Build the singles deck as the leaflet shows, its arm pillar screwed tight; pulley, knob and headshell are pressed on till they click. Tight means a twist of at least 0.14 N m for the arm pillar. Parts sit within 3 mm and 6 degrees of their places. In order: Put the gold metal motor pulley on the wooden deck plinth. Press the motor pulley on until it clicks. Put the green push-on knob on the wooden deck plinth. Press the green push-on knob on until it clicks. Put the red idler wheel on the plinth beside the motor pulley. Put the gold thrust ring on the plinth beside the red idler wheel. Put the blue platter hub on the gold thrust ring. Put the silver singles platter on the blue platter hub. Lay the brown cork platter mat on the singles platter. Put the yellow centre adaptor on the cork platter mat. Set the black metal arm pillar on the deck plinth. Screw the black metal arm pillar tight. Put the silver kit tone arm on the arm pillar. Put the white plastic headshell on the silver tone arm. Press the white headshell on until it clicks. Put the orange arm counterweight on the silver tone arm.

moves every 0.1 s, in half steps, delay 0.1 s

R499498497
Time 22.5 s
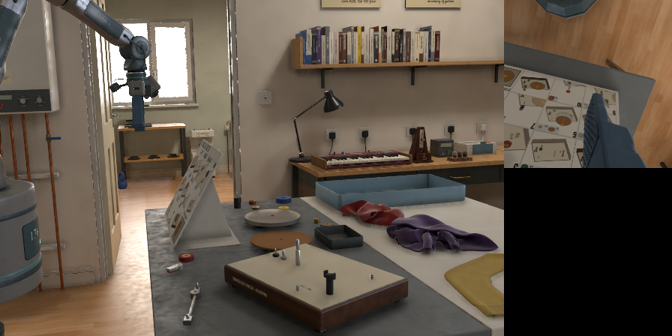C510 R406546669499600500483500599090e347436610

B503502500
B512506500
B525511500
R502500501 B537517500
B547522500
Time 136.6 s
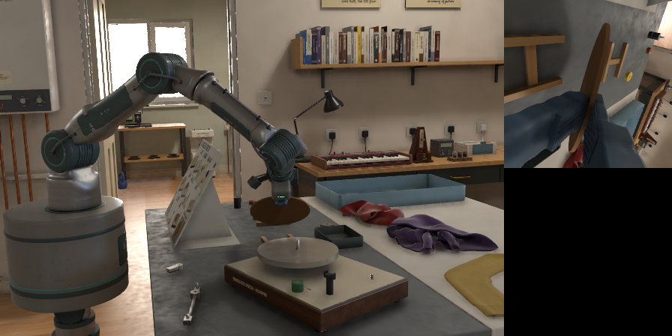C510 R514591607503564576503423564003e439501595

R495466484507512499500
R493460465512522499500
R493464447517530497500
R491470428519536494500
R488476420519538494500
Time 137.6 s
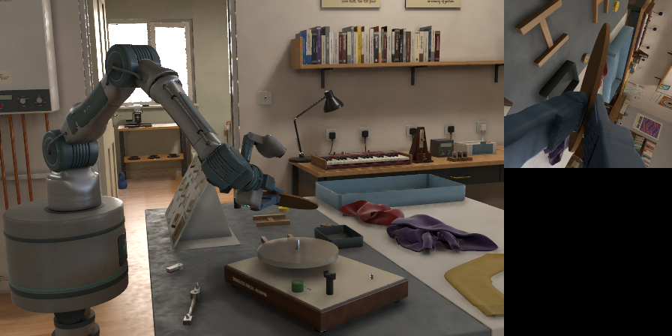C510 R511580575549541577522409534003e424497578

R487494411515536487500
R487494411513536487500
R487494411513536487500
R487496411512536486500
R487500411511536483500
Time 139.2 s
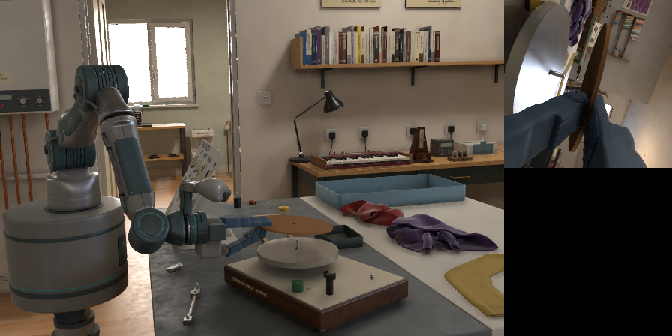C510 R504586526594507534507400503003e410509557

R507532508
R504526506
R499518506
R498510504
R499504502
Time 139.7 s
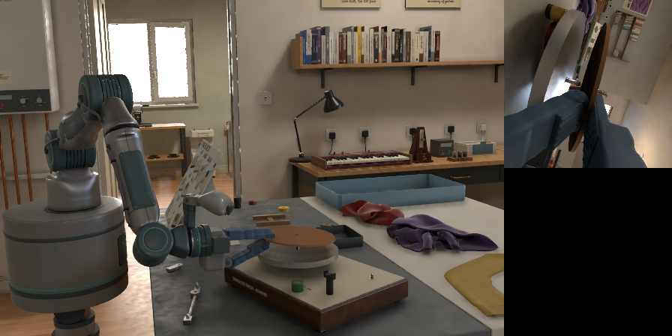C510 R506593527594506534506400503003e412515556

R499502502
R497502501
R496504503
R497504501
R497504501
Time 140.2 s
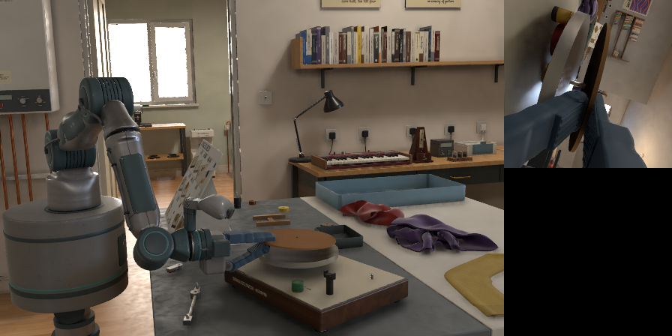C510 R506594527594506534505400503003e413517555

hold
hold
hold
R499502502
R501502503
R500502504
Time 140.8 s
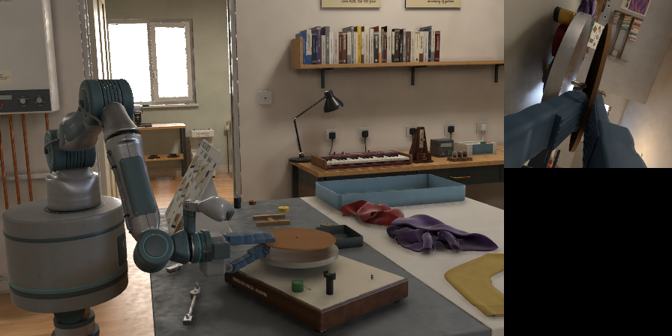C510 R506595527594505534504400503003e413517555

R497502505
hold
R496500504
R495500502
hold
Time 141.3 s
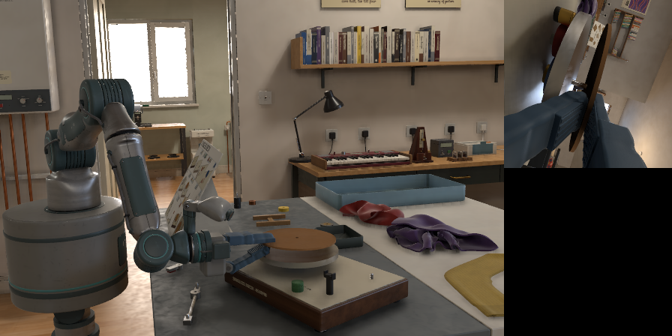C510 R506595527594505533504400503003e413517555

R496500500
hold
R498502499
hold
R497502501
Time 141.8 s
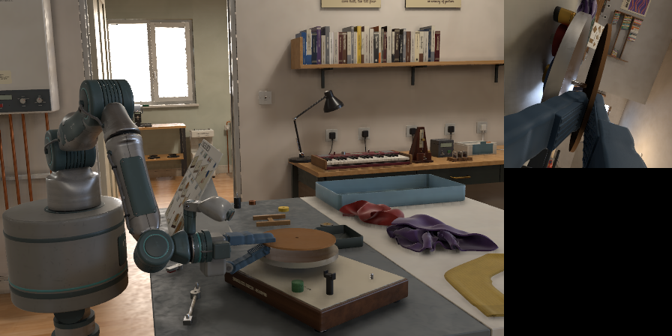C510 R506595527594505534504400503003e413518555

R496500503
hold
hold
hold
R499502502
R501502503
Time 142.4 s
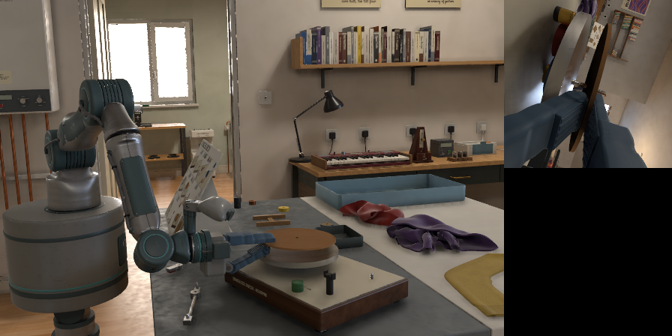C510 R506595527594505534504400503003e413517555

R502502505
R499500506
R495496506
R492496507
hold
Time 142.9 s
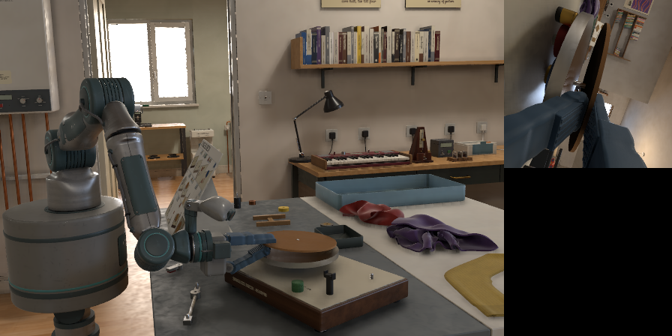C510 R506595527594506533506400503003e413517555

R491496504
R490496502
R489498499
hold
R490496497
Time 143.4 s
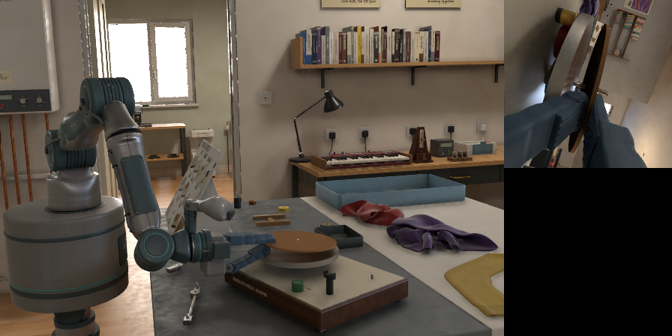C510 R506596528594506533505400503003e413516555

R491496496
R494496495
R496496496
R497496496
R498496499
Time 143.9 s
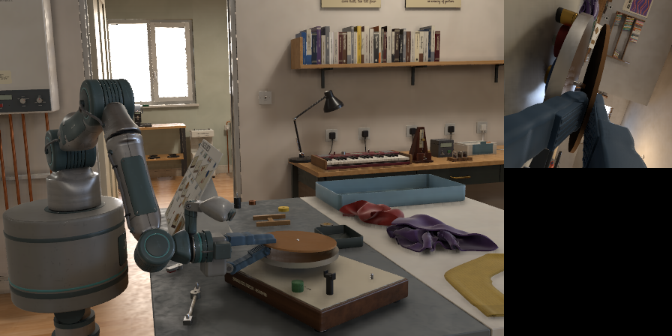C510 R506595527594506535506400503003e413517555

hold
R497496501
R495496502
hold
R495496502
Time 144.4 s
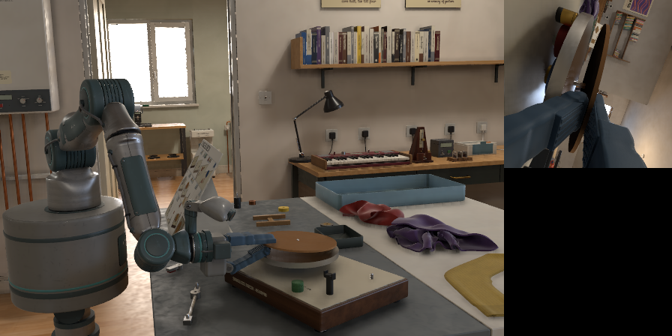C510 R506596527594506534506400503003e413517555

hold
hold
R495494502498500504500
R497490501497500505500
R497488501496500507500
R497490501497500505500
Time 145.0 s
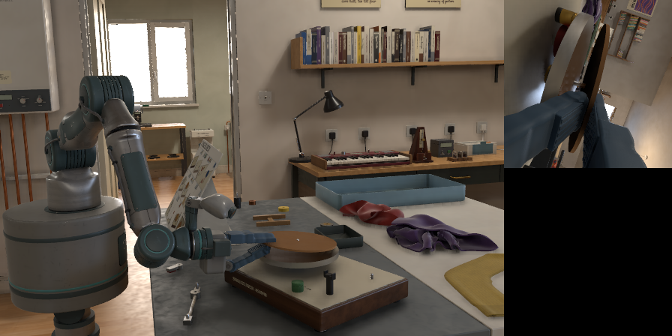C510 R506595527594509533508400504003e413515556

R497496501498500504500
R497500501
hold
hold
hold
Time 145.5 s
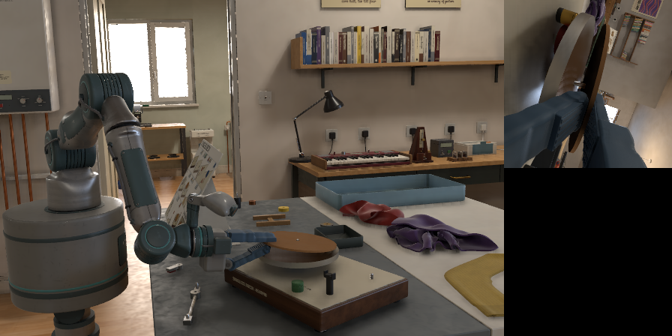C510 R507595527593512533511401505003e412514556

R496496503500500500510
R497496501500500500503
hold
R496498500
R493498501
R487498498
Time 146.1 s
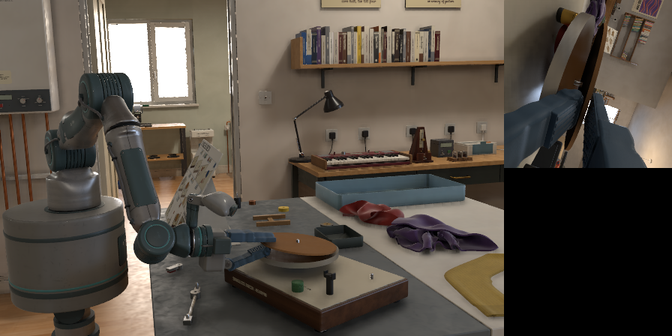C510 R506595527593512533511401505008e412514556

R481500497
R479500496
R480500495
R480498495
R479496494
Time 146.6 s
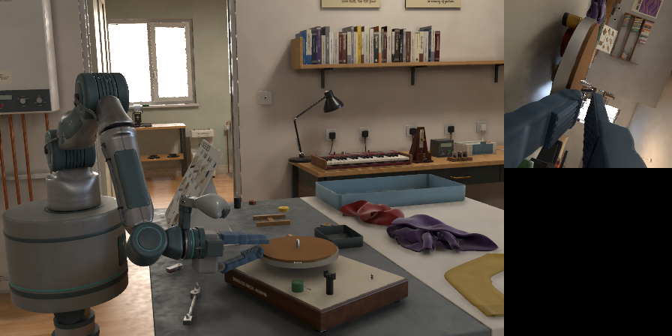C510 R502596526594512533511401505008e410514555

R470488492
R463482488
R472484493
R487492498
hold
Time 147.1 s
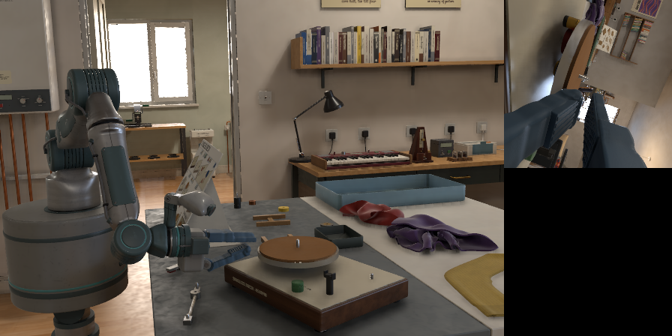C510 R496593524594512533511401505008e406511554

hold
R498474508498496504500
R500448518496492509500
R505430543491482518500
R513430569487474525500
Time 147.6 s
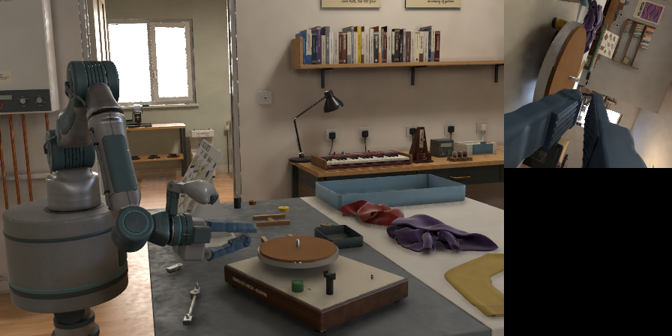C510 R496587526591517537515401508008e405507556

R519440597485468530500
R520456617481464533540
R521470629478466531540
R520480631477468529540
R520490631478470527530
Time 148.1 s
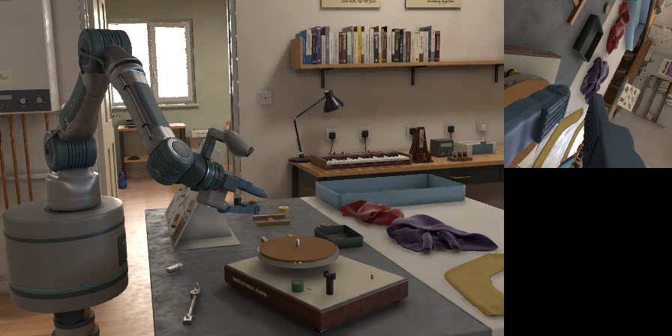C510 R502576554570546555535411530032e409488573

R521496629478472522500
R522500631479474521500
R519502632479476519500
R520506631478478518500
R518510630479480516500
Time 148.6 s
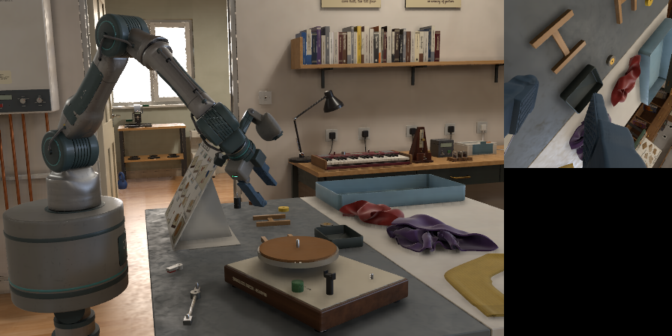C510 R508576587544569557542428555050e415478594

R518510630478480513500
R516512629479480512500
R516514629479482512500
R514518628481484511500
R514518628479484510500
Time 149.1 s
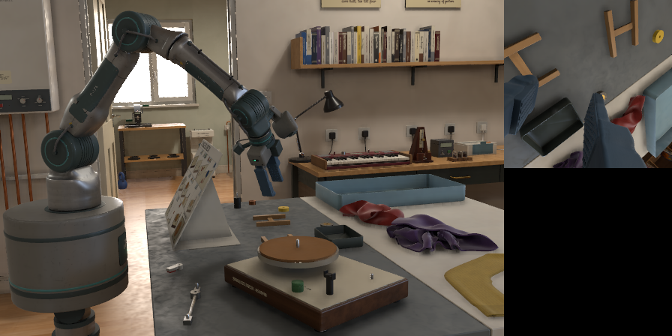C510 R513581621525584547539446575050e420474613

R514520628480484508500
R513522630480484508500
R513524627481484506500
R511526626481484506500
R510526628482486504500
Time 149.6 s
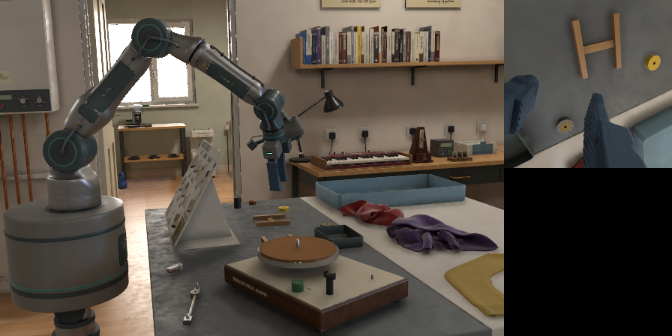C510 R517587654512593534530464588050e427476631

R508530627482486504500
R507532624482486504500
R507536624483486503500
R505538623486486502500
R502544617486486502500
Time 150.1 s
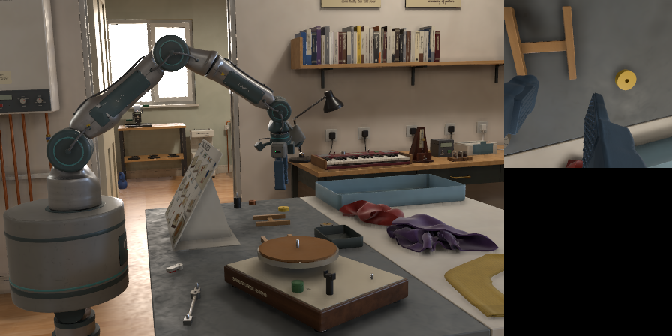C510 R520596686504598519519481596050e435486652

R500548607486488502500
R498552589488490501500
R497552568494492499500
R496548540496494498500
R497540519
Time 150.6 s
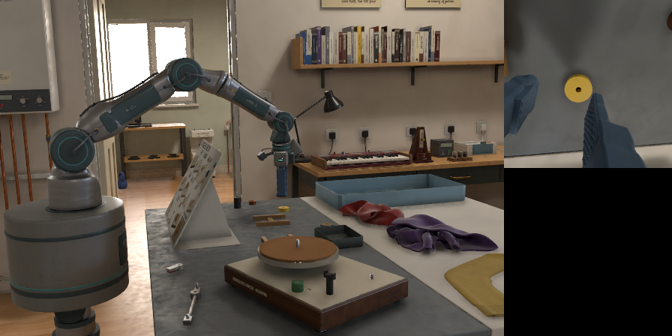C510 R521610710501600508510492599050e442501669

R499522506500498500500
hold
hold
hold
hold
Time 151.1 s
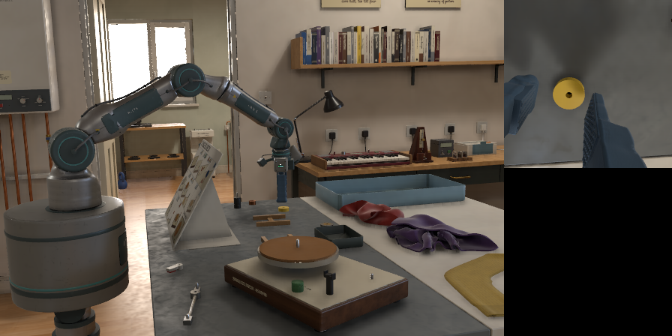C510 R521614712501600507509493599050e443506672

hold
R498498495
R499498493
hold
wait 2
R500506500
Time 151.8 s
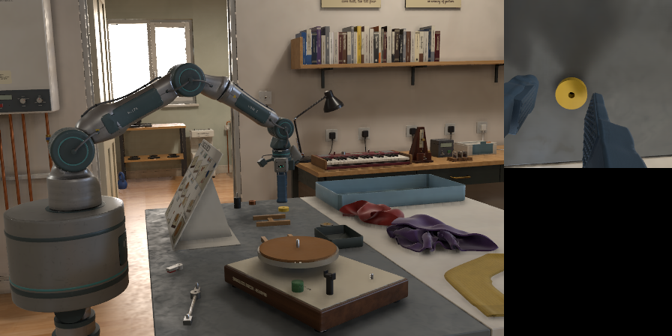C510 R521614711501600508509492599050e443506672

R502518501
R504524502
R504524502
R502518501501502498500
R498518499
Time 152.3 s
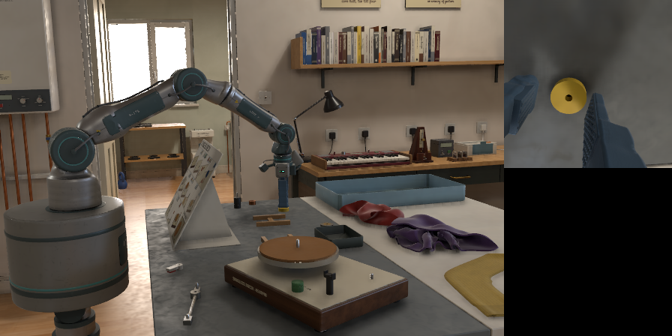C510 R522620712501600507509493599050e445509672

R498514499
R498512499
R498508499
R498504499
hold
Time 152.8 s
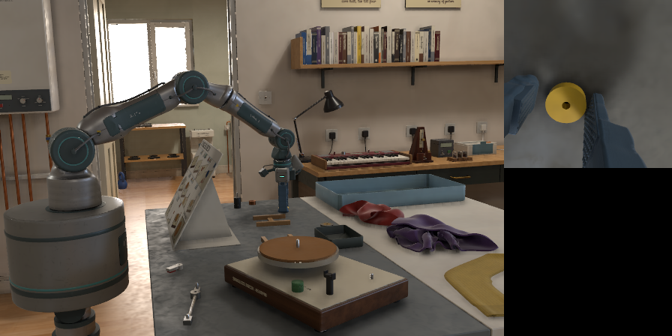C510 R522624712501600508510492599050e446511673

R499498497
R497498496502500501482
hold
R498498499500500500500
hold
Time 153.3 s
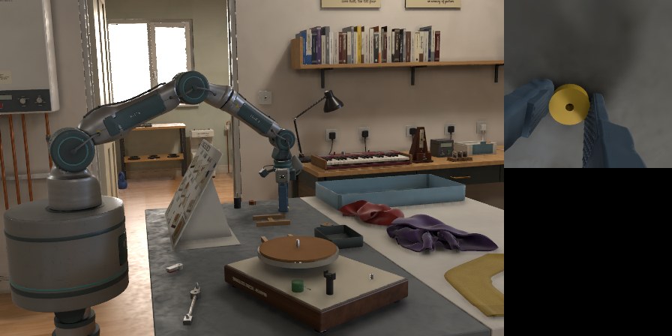C510 R522624712501600508510492599035e446512673

R498496499
R497484496500500500496
R497468496
R499444497
R499436497
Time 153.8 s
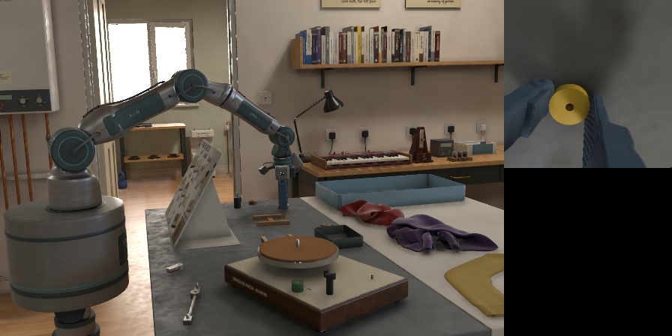C510 R522620712501600508510492599036e445510673

R498454499
R498482499
hold
R499498497
R498492495
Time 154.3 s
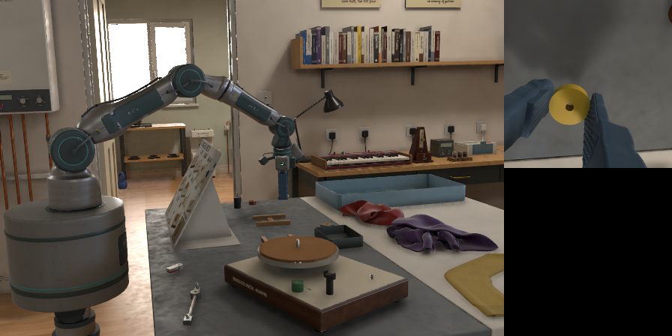C510 R522613712501600508510492599036e443506672

R497472487500496500500
R497452474500490500500
R497436447500484500500
R496434422500478500500
R496438395500474500500
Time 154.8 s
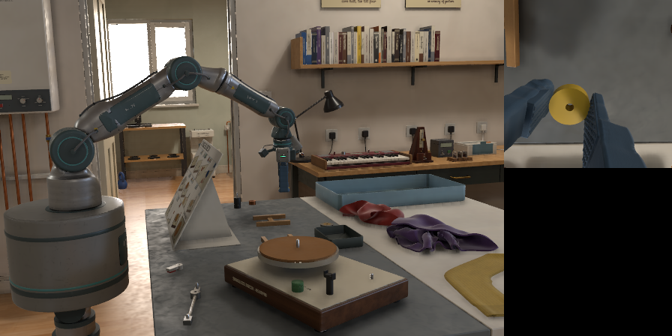C510 R522603705501600508501492600036e441500668

R496444382499472502500
R496452373499470502500
R495458370499470502500
R495464368499470502500
R496468369498472499500
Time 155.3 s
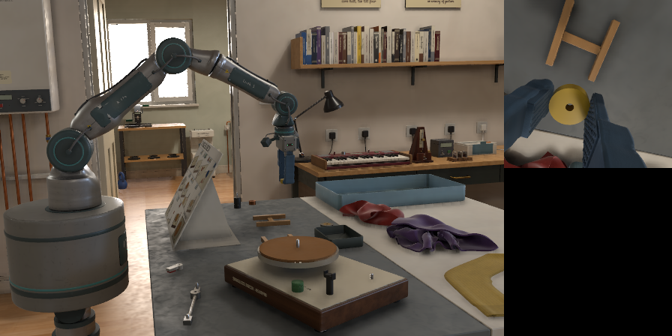C510 R521591674498600509475491596036e437488652

R496474369498472499500
R495476368497472501500
R495478366497472501500
R495480366497472501500
R495484366499472502500
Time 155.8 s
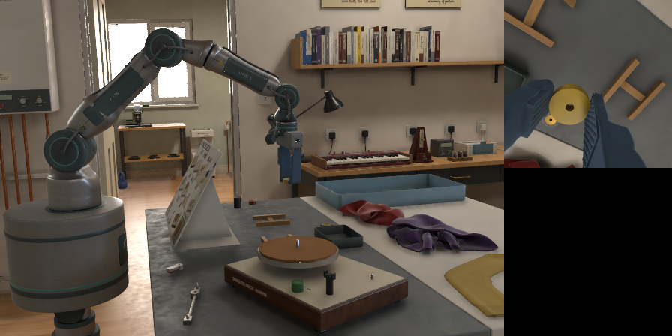C510 R520585639497600508451492587036e434483636

R495486366500474500500
R495488366498474499500
R495490368498474499500
R494492369497472501500
R496494369497472501500
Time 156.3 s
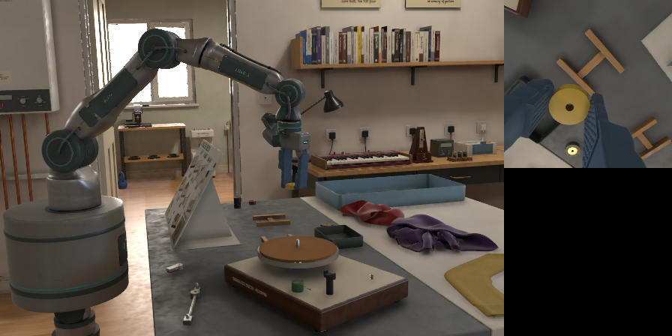C510 R519582604495600508431491572036e435485620

R495496368497474501500
R495500368498474499500
R495504368498474499500
R495508370498474499500
R494512374498474499500
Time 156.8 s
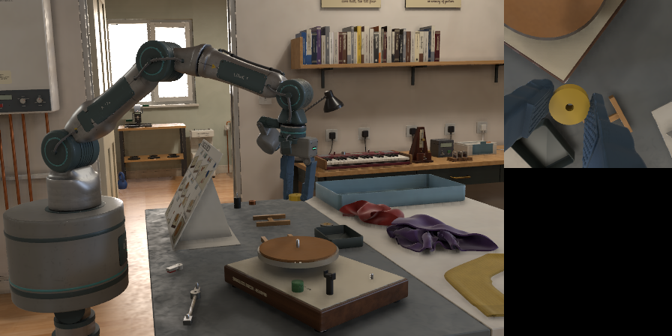C510 R518583569493600506416491553036e437493604

R495518381498476499500
R495526399497480501500
R495534420497484501500
R496538449498488499500
R497536474
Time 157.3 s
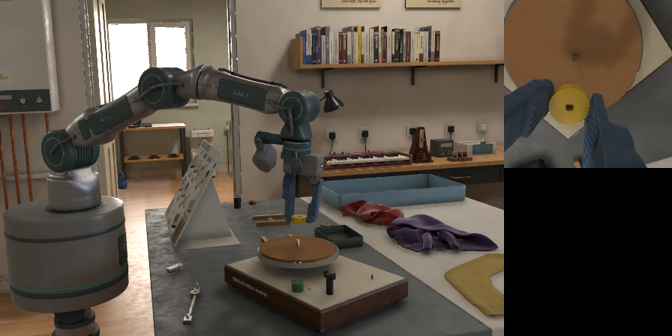C510 R518590543492600505407491536036e441511588

R497520492498498499500
R496504498
hold
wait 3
R497498505
R496498507
